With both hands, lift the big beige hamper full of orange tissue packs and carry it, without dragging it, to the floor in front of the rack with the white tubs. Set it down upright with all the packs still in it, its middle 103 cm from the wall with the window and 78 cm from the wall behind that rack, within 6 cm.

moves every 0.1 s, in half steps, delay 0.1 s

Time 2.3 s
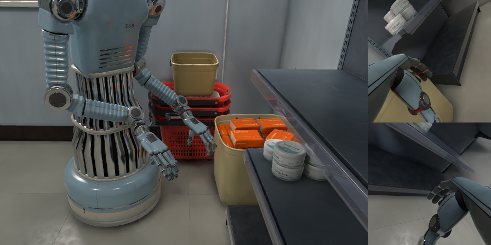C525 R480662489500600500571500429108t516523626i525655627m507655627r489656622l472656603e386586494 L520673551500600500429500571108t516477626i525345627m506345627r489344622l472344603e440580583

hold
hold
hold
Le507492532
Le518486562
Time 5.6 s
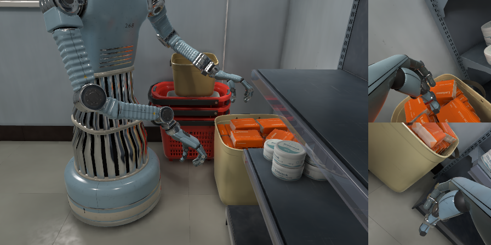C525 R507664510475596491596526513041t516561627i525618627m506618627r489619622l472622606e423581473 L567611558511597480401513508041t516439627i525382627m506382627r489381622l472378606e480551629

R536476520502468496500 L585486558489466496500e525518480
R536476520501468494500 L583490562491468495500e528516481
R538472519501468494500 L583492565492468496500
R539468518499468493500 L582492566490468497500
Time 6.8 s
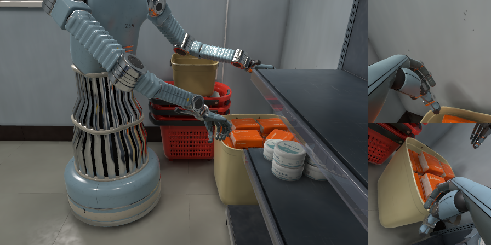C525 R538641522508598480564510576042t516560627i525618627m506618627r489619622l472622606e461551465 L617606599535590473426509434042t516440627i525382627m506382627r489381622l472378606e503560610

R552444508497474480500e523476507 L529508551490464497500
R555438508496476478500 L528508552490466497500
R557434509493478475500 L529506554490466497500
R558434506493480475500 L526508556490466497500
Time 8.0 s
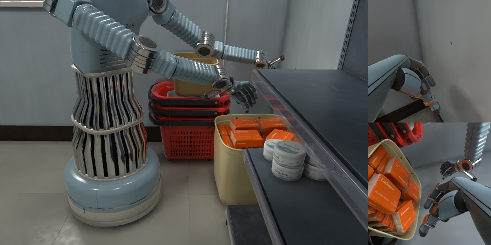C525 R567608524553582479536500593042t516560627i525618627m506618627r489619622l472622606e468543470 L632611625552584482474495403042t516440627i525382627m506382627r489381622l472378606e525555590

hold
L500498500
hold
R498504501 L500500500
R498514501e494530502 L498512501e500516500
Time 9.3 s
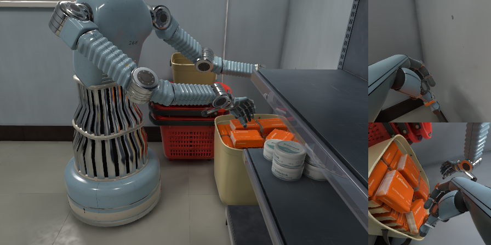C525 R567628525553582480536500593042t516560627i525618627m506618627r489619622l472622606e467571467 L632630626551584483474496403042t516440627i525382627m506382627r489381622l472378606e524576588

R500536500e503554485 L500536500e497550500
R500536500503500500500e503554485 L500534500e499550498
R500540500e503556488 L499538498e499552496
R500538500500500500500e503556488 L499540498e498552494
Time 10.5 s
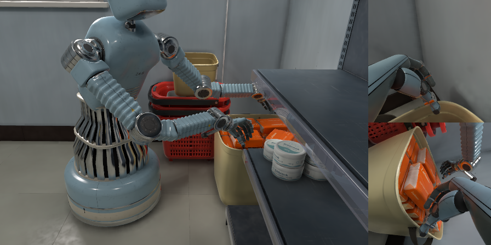C525 R568648524553582479536500593042t516560627i525618627m506618627r489619622l472622606e469603460 L632651626551584482474495403042t516440627i525382627m506382627r489381622l472378606e523606585

hold
hold
hold
R496506501503496500500 L500502500503498498500
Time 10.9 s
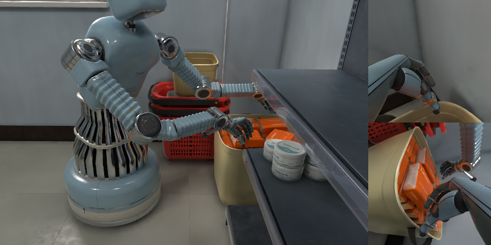C525 R567648524553582479536500593042t516560627i525618627m506618627r489619622l472622606e468603460 L632651626552584482474496403042t516440627i525382627m506382627r489381622l472378606e523606585

R493514501506492498500 L500506500506496498500
R488524497512488496500 L502514499513494497500
R484532495516484495500 L502518499518490496500
R486538495518482494500 L500524497516490495500
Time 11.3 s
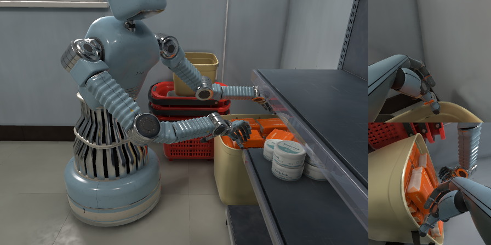C525 R565652525556582489529493595042t516560627i525618627m506618627r489619622l472622606e468603458 L632653626554584490478503403042t516440627i525382627m506382627r489381622l472378606e524606582

R492540496518484494500 L500528497515492496500
R494542499514488495500 L499534498
R496546501e504506538 L499536498
R498544501e511496527 L500536500
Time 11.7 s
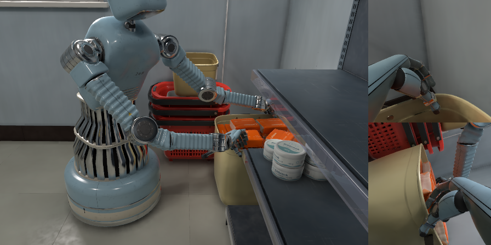C525 R564661524560580504519481596042t516560627i525618627m506618627r489619622l472622606e465607464 L633660626556583500483512402042t516440627i525382627m506382627r489381622l472378606e529606577

R500538500e513492523 L500530500
R498526501e509494515 L500522500
R498514501e507496509 L497512500
R500508500e504498505 L498504501
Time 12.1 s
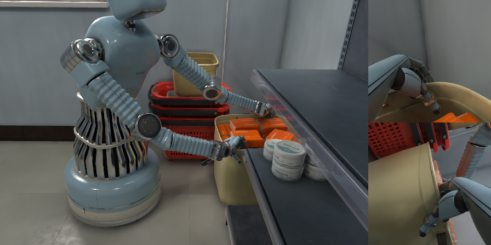C525 R564668525560580504519481596042t516560627i525618627m506618627r489619622l472622606e467606469 L633666626556583500483511402042t516440627i525382627m506382627r489381622l472378606e533602574

R500502500
L500498500
hold
hold
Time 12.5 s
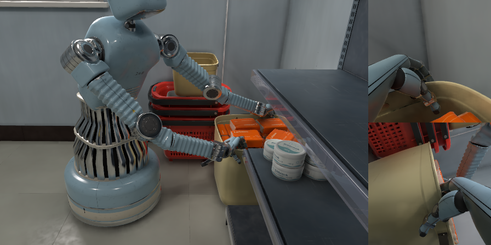C525 R564669525560580504519481596042t516560627i525618627m506618627r489619622l472622606e468606470 L633667626556583500483511402042t516440627i525382627m506382627r489381622l472378606e534602573

Rt500505499i500495500m500495500r500495500l500495500 Lt500496499i500505500m500505500r500505500l500505500
hold
Rt500505499i500495500m500495500r500495500l500495500 Lt500495499i500505500m500505500r500505500l500505500
Rt500505499i500495500m500495500r500495500l500495500 Lt500495499i500505500m500505500r500505500l500505500
Rt500505502i500495500m500495500r500495500l500495500 Lt500495502i500505500m500505500r500505500l500505500
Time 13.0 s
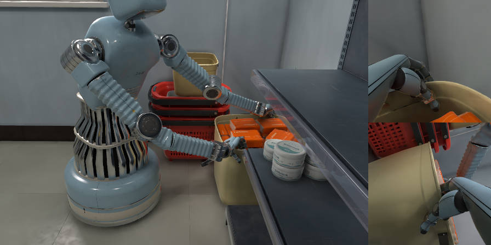C525 R564669525560580504519482596031t516566626i525613627m506613627r489613622l472616606e468606470 L633667626555583500483511402031t516435627i525387627m506387627r489387622l472384606e534602573

Rt500505500i500495500m500495500r500495500l500495500 Lt500495500i500505500m500505500r500505500l500505500
Rt500505499i500495500m500495500r500495500l500495500 Lt500495499i500505500m500505500r500505500l500505500
Ri500495500m500495500r500495500l500495500 Li500505500m500505500r500505500l500505500
Ri500495500m500495500r500495500l500495500 Li500505500m500505500r500505500l500505500
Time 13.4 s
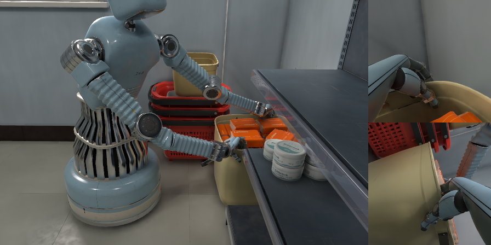C525 R564669525560580504519482597019t516571627i525607627m506607627r489607622l472610606e468606470 L632667626555583500483511402019t516429627i525393627m506393627r489393622l472390606e534602573

Ri500495500m500495500r500495500l500495500 Lt500503501i500505500m500505500r500505500l500505500
Ri500495500m500499500r500499500l500495500 Li500505500m500505500r500505500l500505500
Rt500505500i500495500m500501500r500501500l501495500 Li500505500m500505500r500505500l500505500
Rt500505500i500500499l501500500 Li500505500m500505500r500505500l501505500
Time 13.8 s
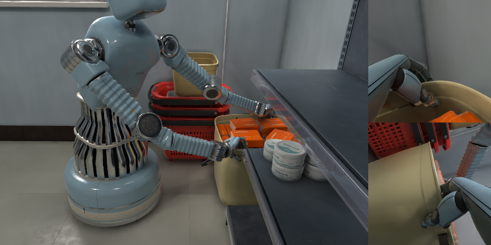C525 R564669525560580504519482597010t517575626i525601628m506602628r489603623l472604606e468606470 L633667626555583500483511402013t516430627i525400627m506400627r489399623l472397606e534602573

Rt500503500i500501500 Li500505500m500505500r500505500l501505500
Rt500498500l500501500 Lt500492499i500501500m500500499
R499500498t500505498 L500498500t501484496i499504498m500501499
Rt500504499 Lt500491499i500502500m500501500
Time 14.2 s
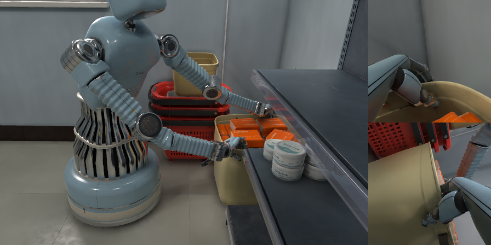C525 R564669525560580504519482597008t517578626i525601628m506603628r489604623l473604606e468606470 L632667626555583500483511402008t516429627i525405627m506405627r489405622l473403606e534602573

Rt500499501 L498498501t501491497i499504499m500502500r500504500l500504500
R499500498t500502500 Lt502486494i499508498m500504499
Rt500504499 L500496503t502481490i498511495m500505498
R499500498 L499496506t502482491
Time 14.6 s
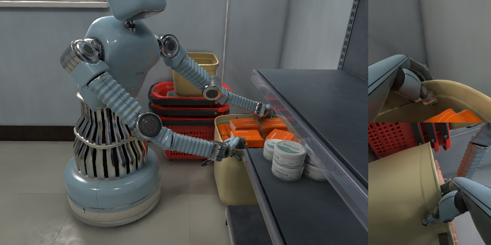C525 R564669525560580503519482597006t516580626i525601628m506604628r489604623l472605606e468606470 L633667625555583499482511402000t516423627i525407627m506407626r489409622l473406606e534602573

R500500500t500504499 Lt502483492i497511496r500503499
Rt500502499i500498499m500499499 L498494507
Rt501508497i499493498m500497499r500498499
Rt501514493i498489496m500494498r500497499l500499500 Lr500503499
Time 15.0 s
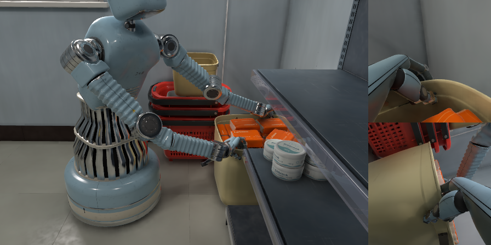C525 R564669525560580503519482597001t517585625i525601628m506603627r489604623l472605606e468606470 L633667625555583499483511402000t516422626i524407627m506408626r489410622l473407606e534602573

Rt502518491i498487496m500493498r500497499
hold
Rt502516492l500498500
hold
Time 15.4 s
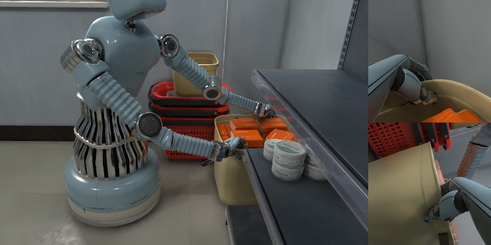C525 R564669525560580503519482597000t516587623i525600627m507602627r489603622l472604606e468606470 L633667625555583499482511402000t516422626i524407627m506408626r489410622l473407606e534602573

hold
R498498501 L497494500
R500496503 L498492494
R501492502e503496490 L497488490
R500486503e503494485 L497484490
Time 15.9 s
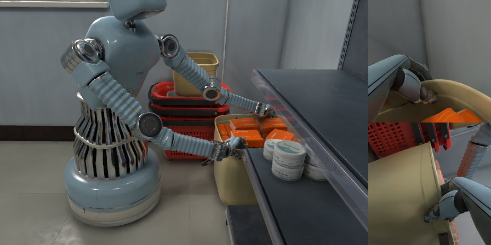C525 R564669525560580503519482597000t516587624i525599627m507601627r489603622l472604606e468606470 L632667625555583500483511402000t517420625i524406628m507407626r489409623l473407606e533603573

R501478504e502492483 L497478492502500499500t501487494i497513494m499505498
R501472504e502492480 L498470491
R502464503e502492476 L501464489
R501458504e502488476 L504458489t502486493i499512495m500504498
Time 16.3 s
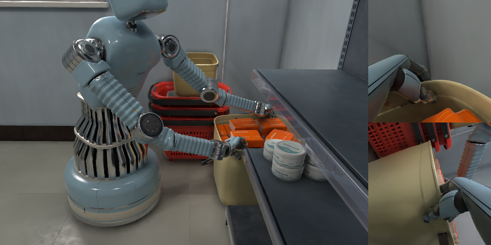C525 R564668524559581502519483597000t517586624i525599627m507601627r489603622l472603606e468605466 L632666624555584500483511402000t516419625i523405628m506407627r489409623l473407606e530605574

R502456506e504488482 L504454492
R503456510r500497500l500498500e505490486 L505454496
R503464513e505492494 L501462502
R499456516 L501464504
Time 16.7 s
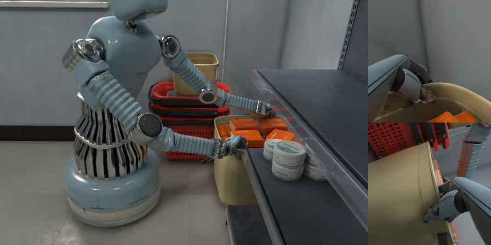C525 R564666522559581502520484597000t518585624i525598627m507600627r489602622l472602606e468604462 L632664622554584500483511402000t515419625i523405628m506406627r489409623l473407606e529607574

hold
hold
R503468513 L504468502
R503466513
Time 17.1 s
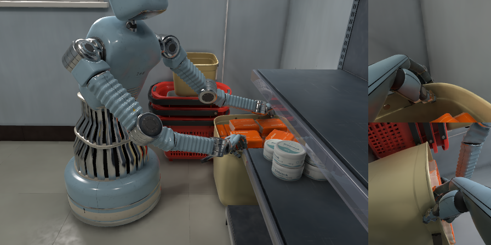C525 R563665523559581502519484597000t518584625i525598627m507600627r489601622l472601606e468603460 L632665623554584500483511402000t515419625i523405628m506406627r489408623l473407606e528607575

R503468510
hold
hold
R501474507 L503476498500500497500
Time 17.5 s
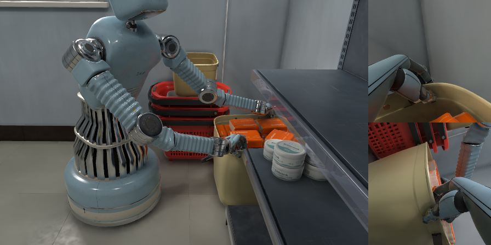C525 R563665523559581502519483597000t518584625i525598627m507600627r489601622l472601606e468603460 L632664623554584500483511402000t515419625i523405628m506406627r489408623l473407606e529607575

R500478503502500499500 L502486496
R498482501 L500490497502500499500
R503496500t501514494i498492498m500497499l500499500 L500496500500500500500t502490495i500510496m500504498r500503499
R503498500t500505498i499497499m500499499r500499500 L500496500t500496499i500503499m500501500r500501500
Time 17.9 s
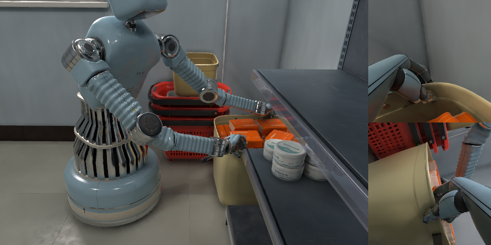C525 R563665523559581503519483597000t518585625i525598627m507600627r489601622l472601606e468603461 L632665623554584500483511402000t516419624i523405628m506406627r489409623l473407606e530606574

Rt500499500i500501500m500501500r500501500l500501500 L499496498t500500501i499499500m500499500r500499500l500499500
R500496500498500501500t500498500i500503500m500503500r500504500l500504500 Lt500503500i499497500m500497500r500496500l500496500
Rt500495500i500505500m500505500r500506500l500506500 Lt500503500i500495500m500495500r500495500l500494500
Rt499489502i500512500m500509500r500509500l500512500 Lt500515501i500486499m500486500r500482499l500485501
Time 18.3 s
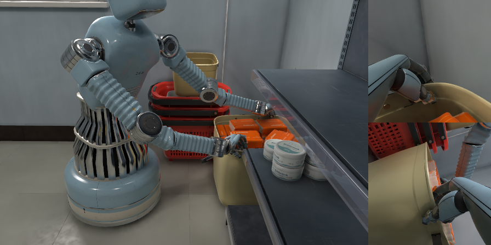C525 R563664523559581503519483597005t518581625i525601627m507604627r489605622l473604606e469603462 L632665622554584500483511402003t515422625i523401629m506402628r489405623l473403606e530605573

Rt499483500i500509500r500506500 Lt501510502i501487499m500486500r500485499l500487501
Rt499493501 Lt501505501i501493499m500491499r500489499l500489500
R500500497t499492501l500501500 L500498500t500500501r500497500l500494499
Rt499497501 L500498500t500499500r500499500l500496499
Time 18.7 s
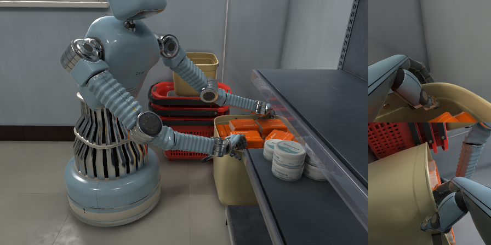C525 R563665523558581503519483597026t516568627i525610627m507610627r489611622l473614606e469603462 L632665622554584500483511402025t516431627i524389628m506389627r489389622l472389607e530606573

Rt500501498
Rm500500501 Lt500500498m500501500
R499500498500500497500
R499506498502498493500 L499502498
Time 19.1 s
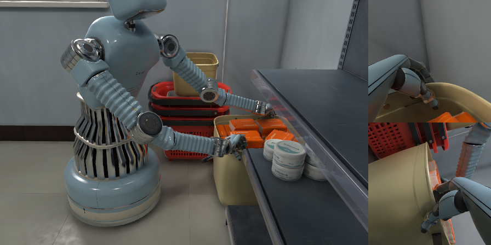C525 R563665523559581503519483597027t516567627i525610627m507611627r489611622l473614606e469603462 L632665622554584500483511402026t516432627i525390628m506390627r489389623l472386606e530605573

R496514501505494491500 L499508496502498499500
R494520502507494489500 L501510494503498498500
R496518501507494489500 L501508494503498498500
R496512501505496491500 L499504498
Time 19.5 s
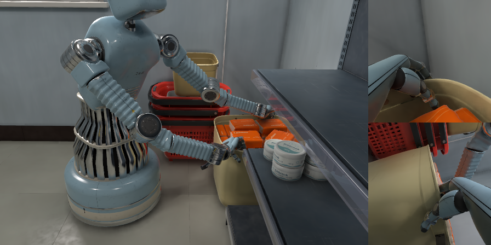C525 R563668523564576508514478597026t516568626i525610627m507611628r489611622l473614606e468606467 L632667622555583502484512402026t516432626i525390628m506390627r489389623l472386606e532605572

R497506502e506496508 L500500500500500497500
R497504500499500498500e506494498 L500500500
Re502498499
hold
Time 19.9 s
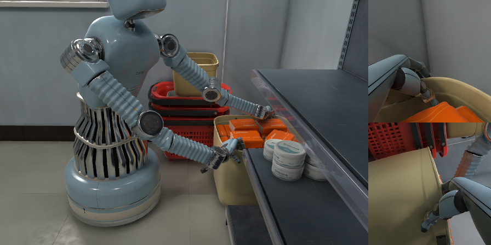C525 R563669523566574511512475596027t516568626i524611627m507611628r489611622l473614606e469605470 L632668622556583502485513402026t516432626i525390628m506390627r489389623l472386606e533603571

hold
R499498498t500502502m500495500r500495500l500495500 L500498500t500498502i500505500m500505501r500505500
R499494498t500505500 L500496500t500494500
Rt500505499m500495500r500495500l500495500 Li500505500m500505500r500505500
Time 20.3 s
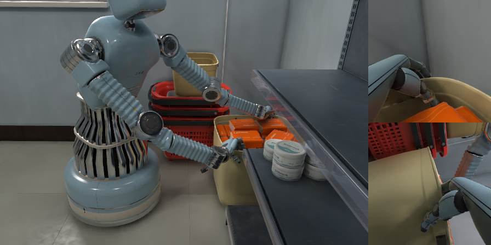C525 R563668523566574511512476596023t516570628i524611627m507608628r489608622l473611606e469605470 L632668622556583502485513402021t516430628i525392628m506393628r489391623l472386606e533603571

Ri500501500m500495500r500495500l500495500 Li500505500m500505500r500505500
Rm500495499r500495500l500495500 Li500505500m500505500r500505500
Rm500495500r500495500l500495500 Li500505500m500505500r500505500
Rt500500499m500495500r500495500l500495500 Lt500499500i500505500m500505500r500505500
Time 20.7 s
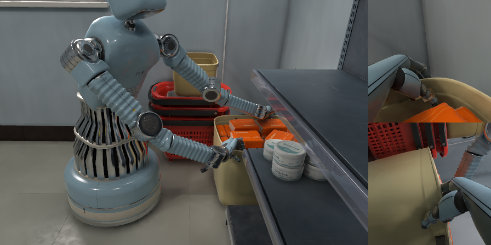C525 R562668523566574510512476596015t516575627i525611627m507601627r489602622l473604606e468605469 L632667622556583502485513402010t516425627i525399628m506399628r489398623l472386606e533604571

Rt500505499m500495500r499500500l500495500 Lt500494500i500505500m500505500r500505500
Rt500504500m500501500r500501500l500495500 Li500500499m500505500r500505500
Rt500504500m500501500l500495500 Lt500499500m500500499r500504500
R499498498t500498500l500501500 Lt500498499m500499499
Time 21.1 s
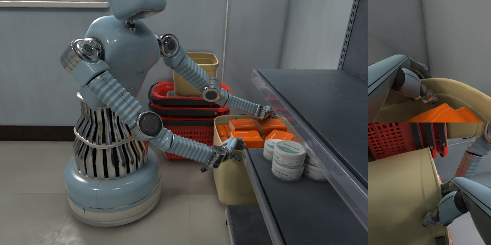C525 R562668524566574510511476596011t516579626i525611627m507600628r489601623l472598606e468605469 L632667622556583502485513402002t516421626i525401627m506404628r489405623l472386606e533604571

Rt500496500 L499498498t500495498i500503500m500502499
Lt501487495i499508498m500505498r500502499l500501500
Rt500504500 Lt502482493i498512497m500508498r500504499
Rt500505500 Lt502482492i498512496m500508497r500504498
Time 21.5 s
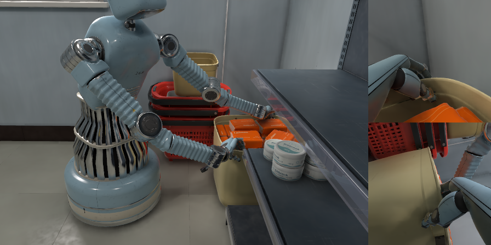C525 R562668523566574510512476596014t516575626i525611627m507600628r489602623l473600606e468605469 L632668622556583502484513402000t516418625i525402627m506404627r489405623l472387606e533604571

Li498512496l500501500
Rt500501500 L500498500
Rt500502499i500499500m500499499l500503500 Ll500501500
Rt500508497i500495500m500497499r500499499 Ll500501500
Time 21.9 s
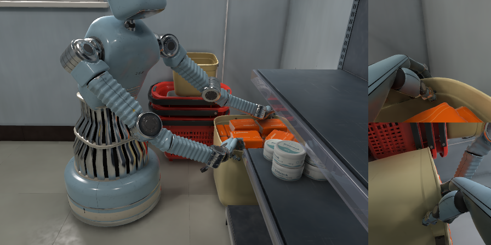C525 R562668523566574510512476596009t517580626i525611627m507600628r489602623l473600606e468605469 L632668622556583502484513402000t516417625i525403627m507404627r488405622l472388606e533604571

Rt501514494i499491498m499494498r500497499
R500498500m499495498r500498499l500500499 Lt501487495i498510497m499506498r500503499l500501500
R500498500t501502499i500501500m500498499r500499500l500499500 Lt500495498i499504499m500502499r500501500
Rt500496501i501507502m501501500r500501500l500501500 L499498498t500501500i500499500m500499500r500499500l500499500
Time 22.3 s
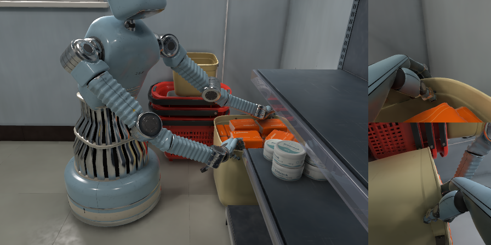C525 R562668523566574510512476596000t516585624i524604625m506599627r489601622l473602606e468605469 L632668622556583502484513402000t516417625i524403627m507404627r488405622l472389606e533604571

Rt500494501i501509501m501503500r500504500l500503501 Lt500501500i500497500m500497500r500497500l500496500
Rt500493501i500508501m500506500r500506500l500505500 Lt500505500i500495500m500495500r500495500l500494500
Rt500489503i500510500m500511500r500509500l500511500 Lt500510503i500487500m500486500r500486500l500488501
Rt500488501i500505500 L500498500t501512501m500487500l500487500
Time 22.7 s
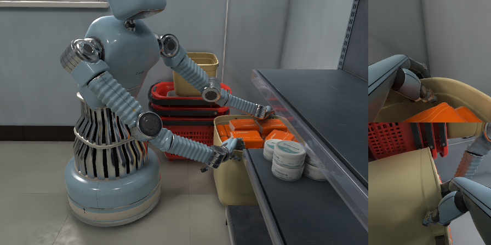C525 R562668523566574510512476596016t516578626i524615627m507604627r489606622l473607606e468605469 L632667621556583502484513402006t516421626i525398627m507399627r488400623l472383606e533604571

Rt500491500i500499500 Lt501505500i500493500m499492500r500491500
Rt499492500i500493500m499501500 Lt501502499i500499500l500498499
Rt500499500i500493500 Lt499504500l500503500
Rt500501499 Lt500503499l500507500
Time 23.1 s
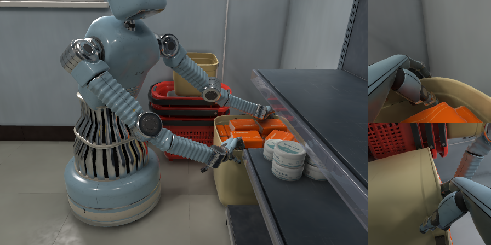C525 R562668523566574510512476596032t516564629i524614627m507611627r489612622l473614606e468605469 L632668621556583502485513402026t517431628i525389627m506388627r488389623l472373606e533604571

Rt501503498 Lt500502499m500501500l500508500
Rt500501499 Ll500509500
R500496500501500502500e506496495 Lt500500499
R501494502502500503500e509492493 L500496500
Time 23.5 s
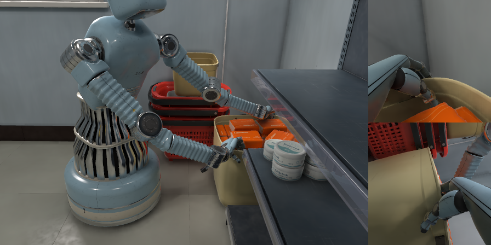C525 R562668523566574510512476596028t516567627i524611627m506611627r489612622l473614606e468605469 L632667621556583502485513402028t516433627i525389627m506389627r488388623l472384606e533604571

R500496500501500504500e506494495
Re503498498
R500498500
hold
